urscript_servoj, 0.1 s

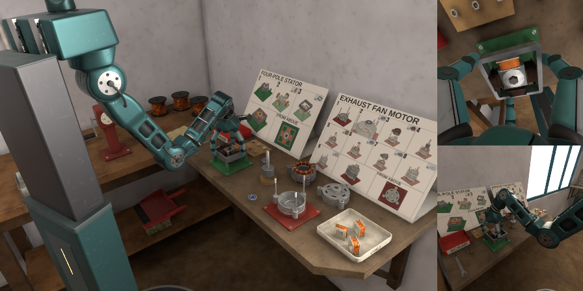R joints 16 21 102 23 -89 150, 526 -80 71, 0 0 -100, -93 -37 0, 115, tips 0 -67 153, 56 32 154, -56 33 154. Torso joints 680. Base. Camera -423 -743 732, 70 53 -49, 56 -82 -9
servoj([0.2731, 0.3695, 1.7763, 0.3989, -1.5580, 2.6122])
rq_move(57)
set_thumb([0.000, -0.067, 0.153])
set_index([0.056, 0.032, 0.154])
set_middle([-0.056, 0.033, 0.154])
set_torso([0.680])
set_base([0.000, 0.000, 0.0000])

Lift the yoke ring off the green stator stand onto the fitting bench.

servoj([0.2717, 0.3999, 1.8290, 0.3986, -1.6316, 2.6437])
rq_move(83)
set_thumb([0.000, -0.039, 0.152])
set_index([0.022, 0.012, 0.149])
set_middle([-0.021, 0.012, 0.149])
